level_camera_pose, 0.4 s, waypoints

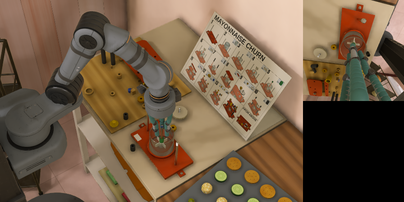R 42 1324 960, 6 100 3, -5 3 -100, 24. Base. Camera 2265, 0 77 64, 100 0 0
R510831490506600503495503400024 B500500500

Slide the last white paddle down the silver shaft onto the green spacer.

R508816492506600503495503400024
